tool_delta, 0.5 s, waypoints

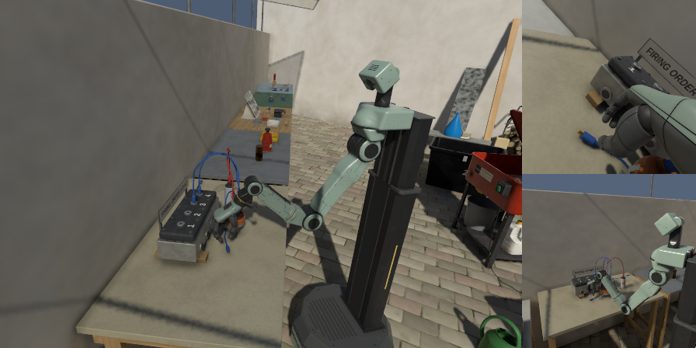R -124 801 1121, 0 100 0, -98 0 -21, 26, tips 19 34 149, 31 78 150, 8 79 150, -14 48 80. Base. Camera 870, 2 40 91, 100 -4 0

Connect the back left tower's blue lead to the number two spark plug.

R496505502500500499499t500500500i500500500m500499500r500500500 B500500500
